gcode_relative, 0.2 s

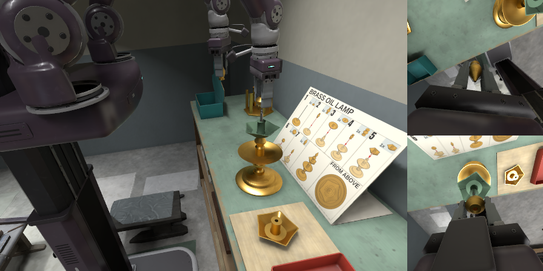R 495 -1 314, 1 0 -100, -1 -100 0, 43. L 424 235 352, 1 -1 -100, -58 -81 0, 29. Base. Camera 249 -589 553, 9 87 -49, 99 -15 -8

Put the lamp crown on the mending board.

T1 G91 G1 X5.3 Y-18.3 Z12.6 A0.0 B0.0 C0.0 S33.3
T2 G91 G1 X0.4 Y-0.1 Z-0.5 A0.0 B0.0 C0.0 S0.0
